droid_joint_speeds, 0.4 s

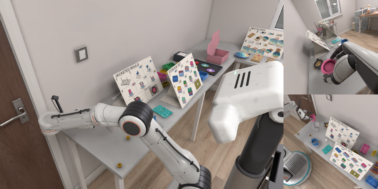R joints -20 36 78 -92 109 147, 732 -29 165, 60 -51 -62, -65 -76 0, 51, tips 21 17 177, 21 114 178, 9 64 90, -14 60 80, -31 59 72. Torso joints 368. Base. Camera -31 475 879, 50 -66 -56, -80 -61 1

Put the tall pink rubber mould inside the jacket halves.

[0.13, -0.85, 0.85, 0.24, -1.04, -0.03, 0.74, 0.000, 0.000, 0.000, 0.000, 0.000, 0.000, 0.000, 0.000, 0.000, 0.000, 0.000, 0.000, 0.000, 0.000, 0.000, 0.000, 0.000, 0.000, 0.000]
